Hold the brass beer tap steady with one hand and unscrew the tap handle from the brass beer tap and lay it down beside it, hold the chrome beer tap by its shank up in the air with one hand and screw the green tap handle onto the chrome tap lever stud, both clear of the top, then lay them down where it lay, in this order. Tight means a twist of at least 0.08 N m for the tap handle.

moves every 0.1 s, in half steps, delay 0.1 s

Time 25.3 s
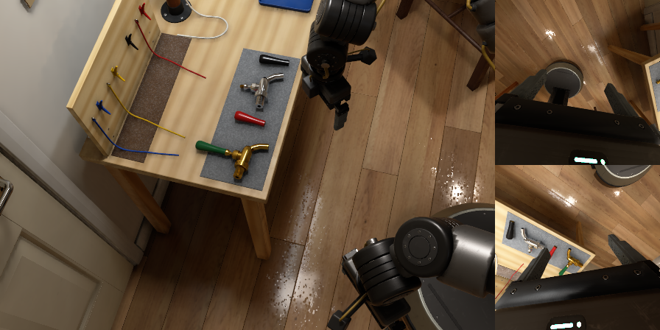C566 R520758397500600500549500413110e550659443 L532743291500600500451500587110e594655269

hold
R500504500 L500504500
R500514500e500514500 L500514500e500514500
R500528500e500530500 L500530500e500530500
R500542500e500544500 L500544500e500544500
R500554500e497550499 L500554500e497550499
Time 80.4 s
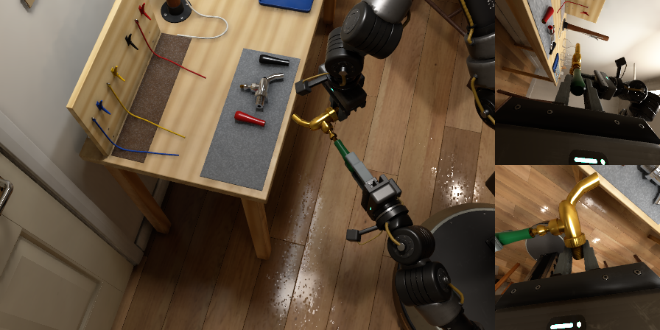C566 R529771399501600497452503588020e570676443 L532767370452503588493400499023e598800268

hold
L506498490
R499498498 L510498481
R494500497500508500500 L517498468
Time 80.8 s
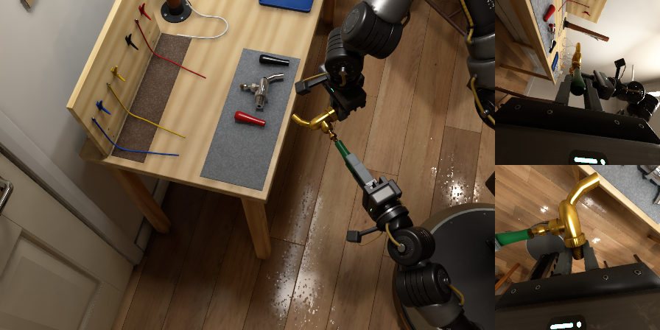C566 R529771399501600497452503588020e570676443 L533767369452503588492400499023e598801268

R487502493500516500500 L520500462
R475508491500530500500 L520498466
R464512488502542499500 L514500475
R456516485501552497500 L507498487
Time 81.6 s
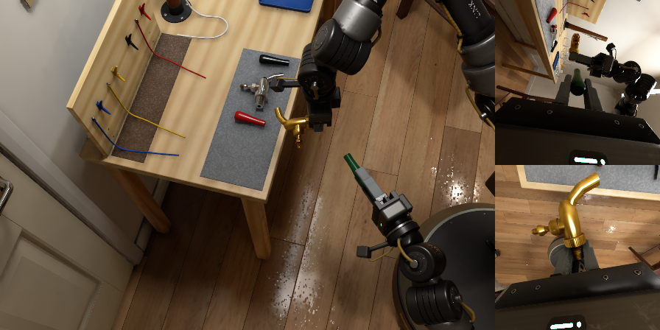C566 R516776395502600498502502600020e558678436 L537767362452503588492400499023e601803261

R449516482502558499500
R450516484502556499500
R450516484502558499500
R452518483502558499500
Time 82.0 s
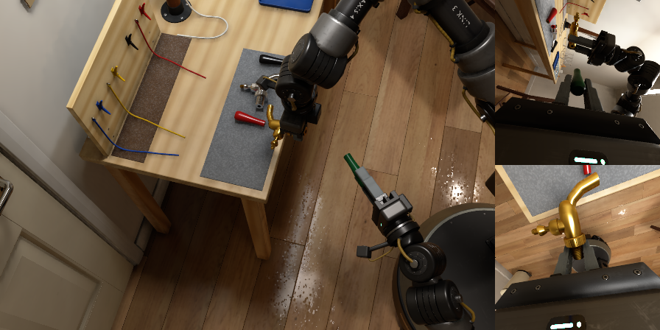C566 R507780391504600498540500592020e550681430 L537767362452503588492400499023e601803261

R452518483503558501500
R452516483503556501500
R452516483502558499500
R452516483504558498500
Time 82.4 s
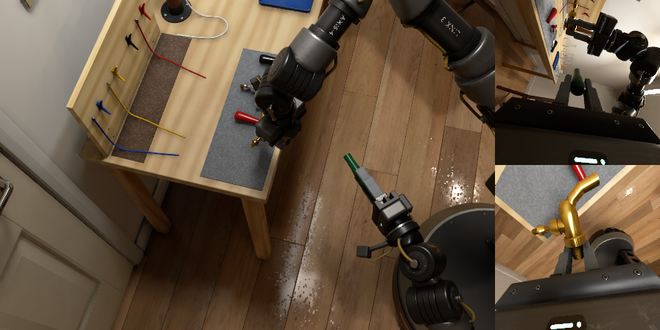C566 R497784388504600498572499569020e542685424 L537767362452503588492400499023e601803261

R450516484504558498500
R450516484504556500500
R450516484504558500500
R452518483504558500500
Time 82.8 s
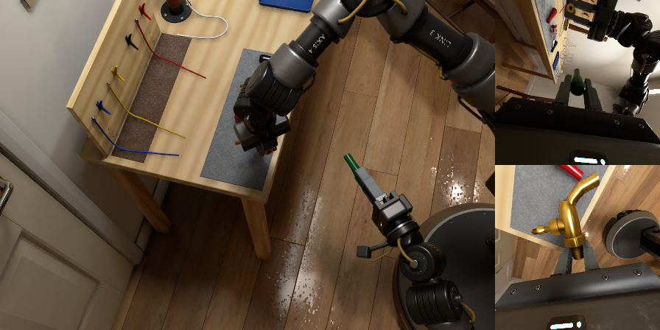C566 R487787385505600499593496536020e535690417 L537767362452503588492400499023e601803261

R452518483504558500500
R452518483504558500500
R452516483503556501500
R456522485503552501500
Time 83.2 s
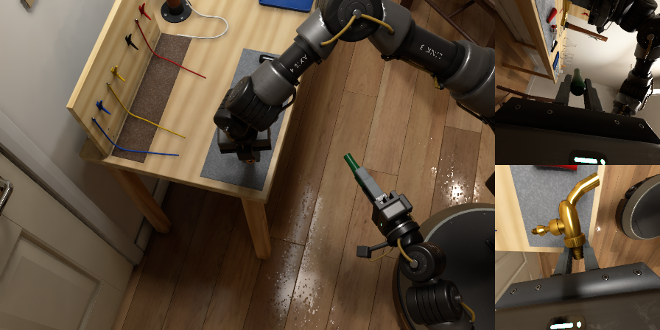C566 R478791382506600499600494497020e529696409 L537767362452503588492400499023e601803261

R464532488503542501500
R476546493504530498500
R486556496502516499500
R495556498
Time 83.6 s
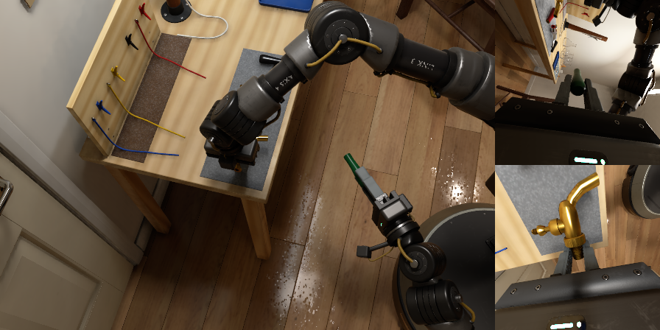C566 R471799379506600499595494471020e524703403 L537767362452503588492400499023e601803261

R500544500501502502500
R502528499
R503514501
hold
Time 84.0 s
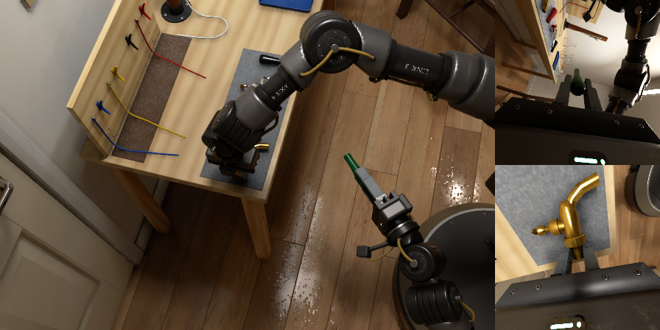C566 R471807379506600500595495469020e521709402 L537767362452503588492400499023e601803261

hold
R500500500499500498518
hold
R500502500500500500500
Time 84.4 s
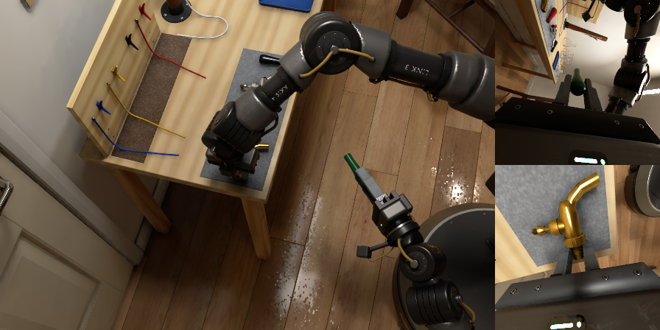C566 R471807379506600499595494469020e521710402 L537767362452503588492400499023e601803261

hold
hold
hold
hold
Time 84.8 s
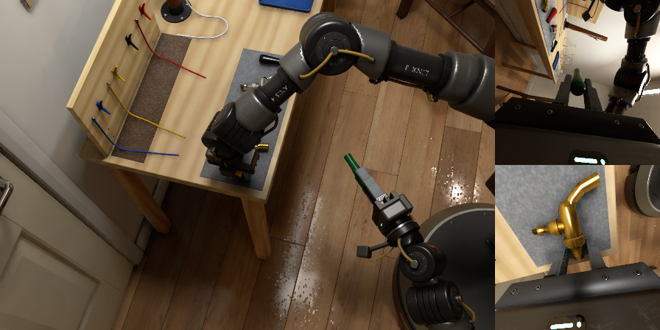C566 R471808379506600500595494469038e521710402 L537767362452503588492400499023e601803261

hold
R500486500
R499468498
R506446499500496500500
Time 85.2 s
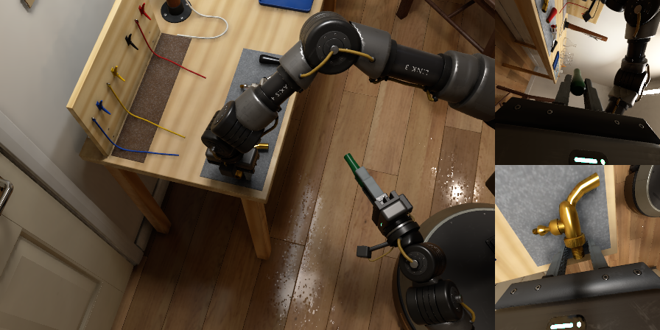C566 R471806380506600500595494469038e521710402 L537767362452503588492400499023e601803261

R521428500500490500500
R545424503498480501500
R573432504496470502500
R594446506496464502500
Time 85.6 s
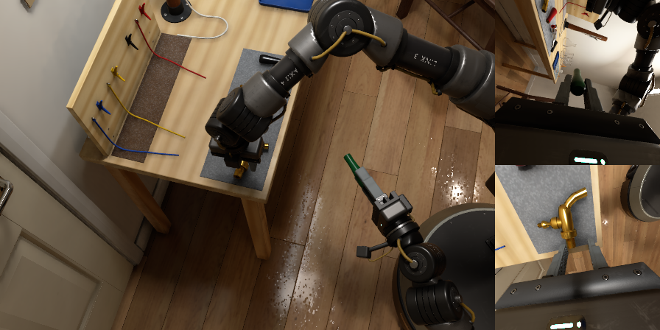C566 R476793380505600499597495478038e525701405 L537767361452503588492400499023e601803261

R601452507496460502500
R605454505498458501500
R602454504498458501500
R604452503498458501500
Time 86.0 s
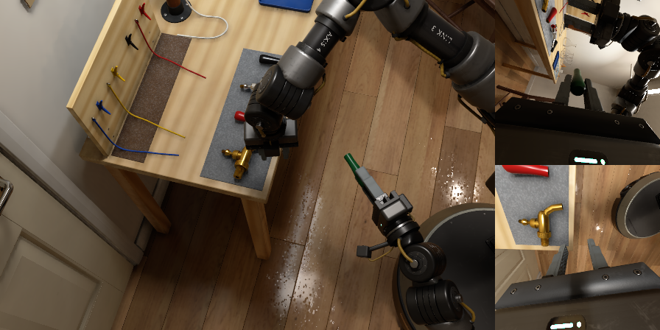C566 R495784381503600498600497505038e536690419 L537767362452503588492400499023e601803261

R603452506496460502500
R605454505496458502500
R602454504498460501500
R589462493500466500500
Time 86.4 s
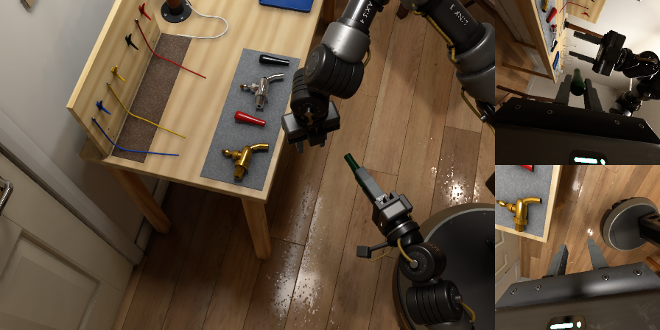C566 R515775382502600497595499532038e548684431 L537767362452503588492400499023e601803261

R570472478499476498500
R551484464499486498500e507486492
R536492453
R531498447
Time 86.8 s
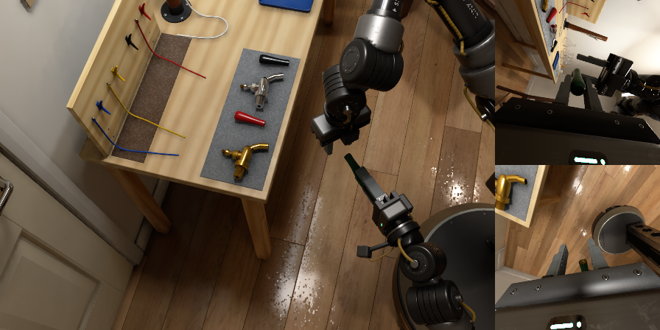C566 R528770377501600497589500546038e554680434 L537767362452503588492400499023e601803261

R530498445
R525498450
R520498462e488496474
R513498477e489504488
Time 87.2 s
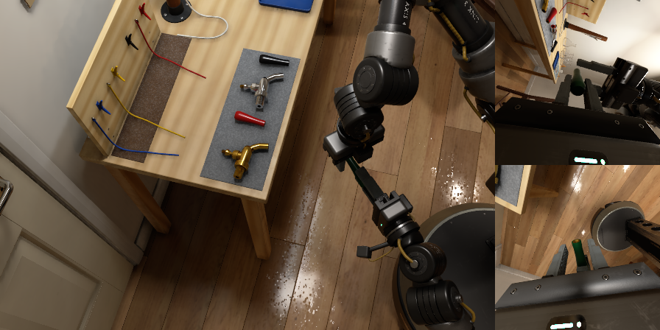C566 R533769368502600497589500546038e552676426 L537767362452503588492400499023e601803261

hold
hold
R502500499
R502500499500500500462
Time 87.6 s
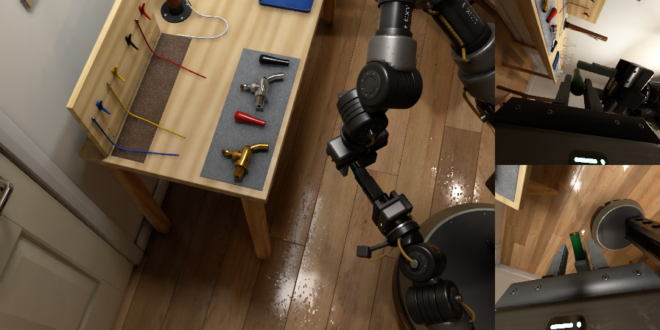C566 R534769365502600497589500546038e551676424 L537767362452503588492400499023e601803261

hold
R500500500
hold
hold
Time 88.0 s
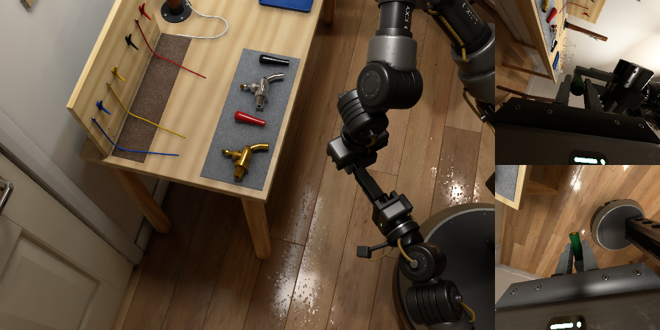C566 R535769365502600497589500546017e551676424 L537767362452503588492400499023e601803261

hold
hold
hold
L502500499500500500517
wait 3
L500500500
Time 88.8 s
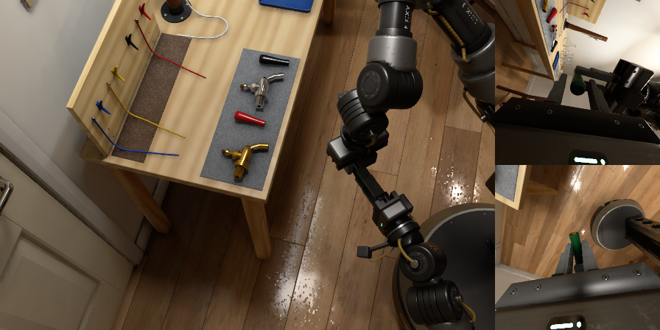C566 R535769365502600497589500546017e551676424 L537767362452503588492400499040e601803261

hold
R497500506
R490500519
R479502536
R470502555500498500500
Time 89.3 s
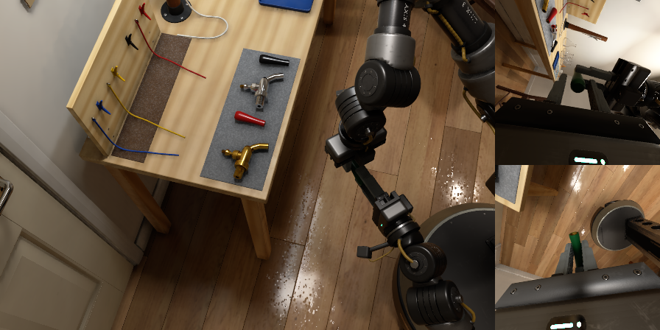C566 R533769367502600497589499546017e551677425 L537767361452503588492400499040e601803261

R455510560500490500500
R438520558500476500500
R421532552500464500500
R409538547503456501500
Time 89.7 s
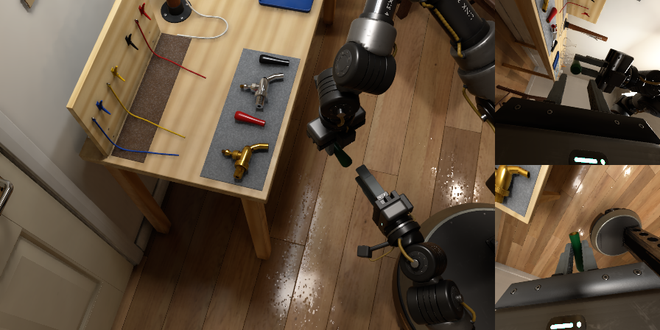C566 R524772379503600497584499555017e551682433 L537767362452503588492400499040e601803261

R404542545501450502500
R402542546501448502500
R404544545500448500500
R403544543500448500500
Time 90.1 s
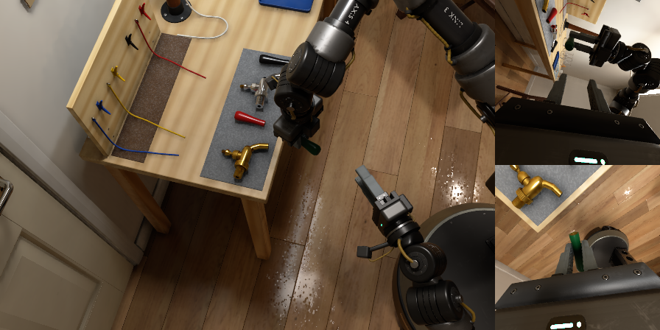C566 R505780388505600498562499579017e545687431 L537767362452503588492400499040e601803261

R401544544500446500500
R399542545498446501500
R401542544498446501500
R403542543498448501500
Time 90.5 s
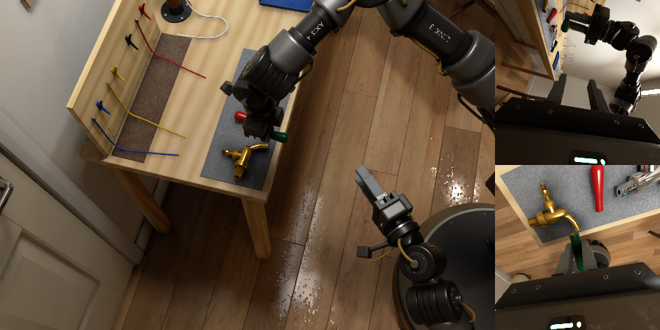C566 R486789397507600499530499595017e537692423 L537767362452503588492400499040e601803261

R410546539500452500500
R422552533500460500500
R448560521498472501500
R473564510498484501500
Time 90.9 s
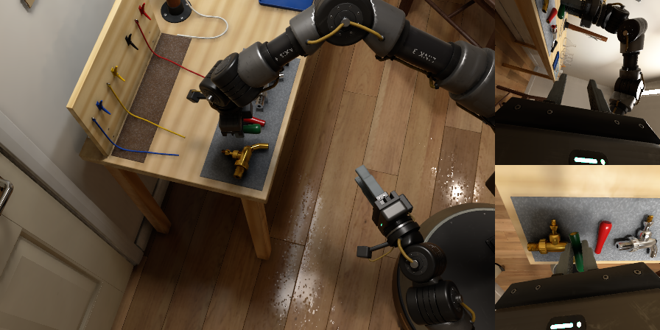C566 R470798404508600501501499600017e527701412 L537767361452503588492400499040e601803261

R492554502
R499536498
R501518497
hold
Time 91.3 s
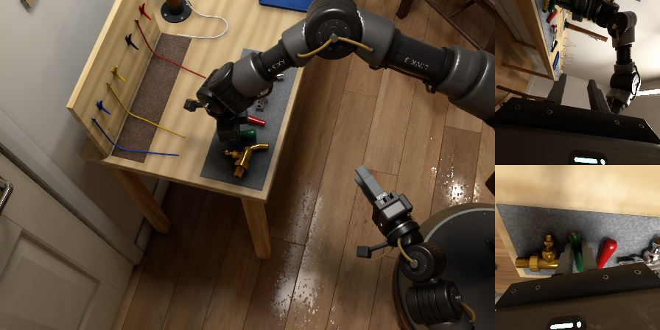C566 R468807405508600500497500600017e523708410 L537767362452503588492400499040e601803261

hold
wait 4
R501498497
hold
hold
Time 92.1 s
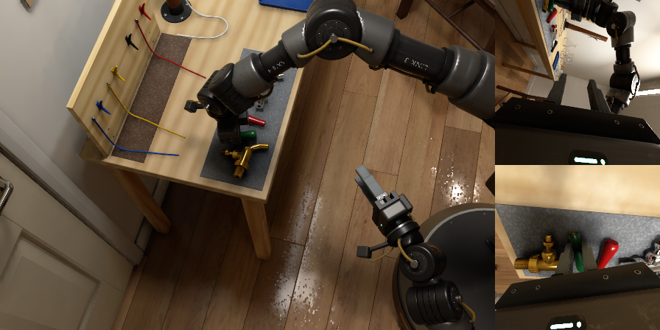C566 R468808405507600500497500600017e523709411 L537767362452503588492400499040e601803261

hold
R500498500500500500516
hold
hold
hold
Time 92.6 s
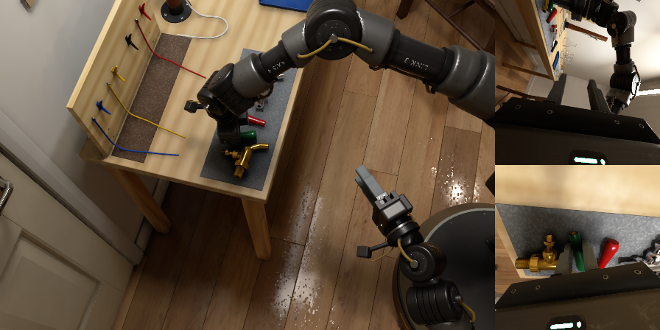C566 R468808405507600500497500600027e523709410 L537767362452503588492400499040e601803261

hold
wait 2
R500490500
R500478500
R498460501
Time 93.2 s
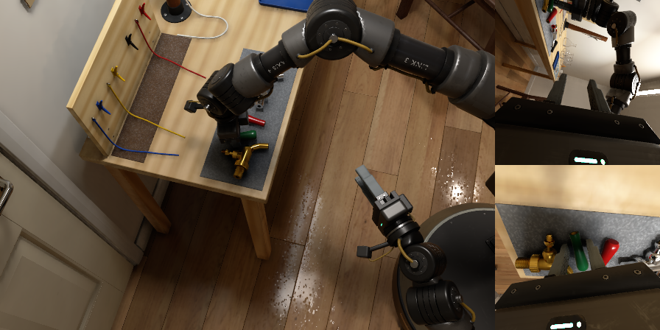C566 R468807405507600500497500600033e523708410 L537767362452503588492400499040e601803261

R497450499
R497452499
R498466501
R498484501
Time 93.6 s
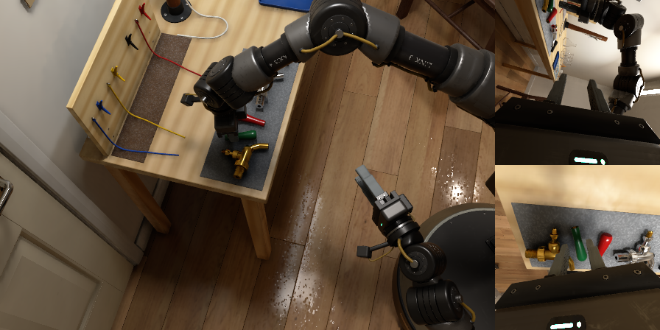C566 R468799405507600500497500600033e525704410 L537767362452503588492400499040e601803261

hold
hold
hold
R502498499
R502506499
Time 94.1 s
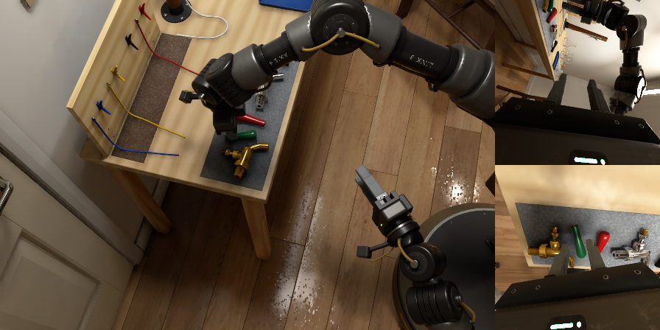C566 R468797405507600500497500600033e525703409 L537767362452503588492400499040e601803261

R502518499
R503536501501500502500
R503550501
R503550501
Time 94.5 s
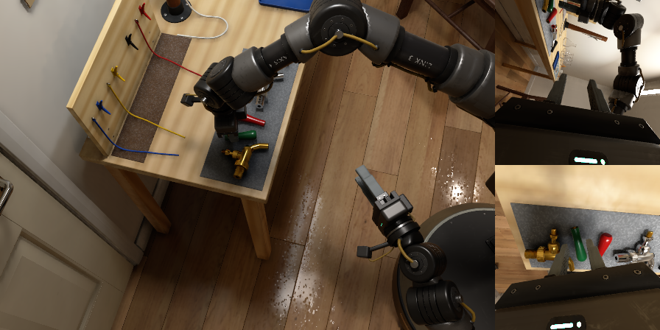C566 R468801405507600500497500600033e525704409 L537767362452503588492400499040e601803261

R503538501
R500520500
hold
hold
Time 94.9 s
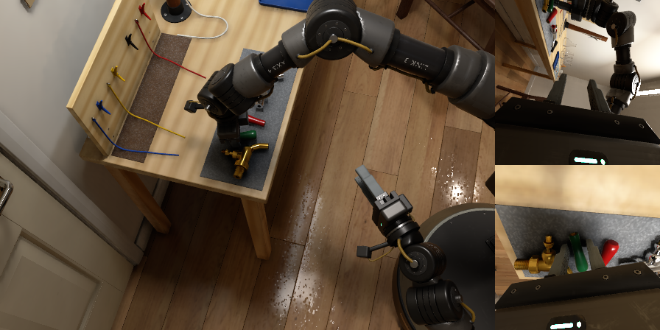C566 R468808405507600501497500600033e523708410 L537767362452503588492400499040e601803261

hold
R500500500500500500467
hold
hold
R502498499
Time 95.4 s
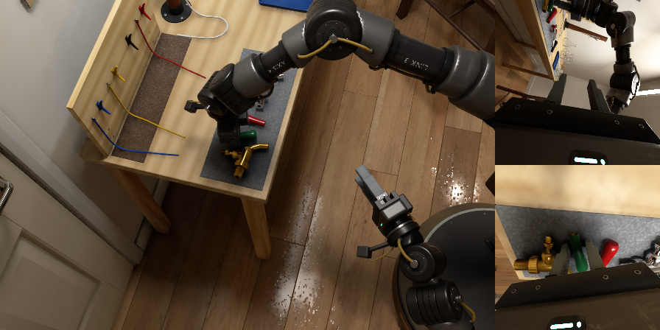C566 R468808405507600500497500600023e523709410 L537767362452503588492400499040e601803261

hold
hold
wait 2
R500486500
R500468500
